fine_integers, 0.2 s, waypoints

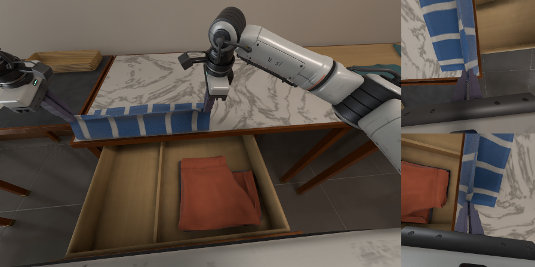R 542 -64 270, 21 10 -97, 98 1 21, 4. L 540 390 270, 21 1 -98, -98 -1 -21, 6. Base. Head -5 52. Camera 145 -7 636, 61 -5 -79, -9 -100 0
54233,-6426,27047,21278,21784,3358,432,53959,39041,27002,-21159,20995,-2190,558,0,0,0,-885,9059

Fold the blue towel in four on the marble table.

56808,-6398,26529,21214,21697,3613,324,56610,39082,26545,-21080,20909,-2351,674,10,3,-3,-900,9059
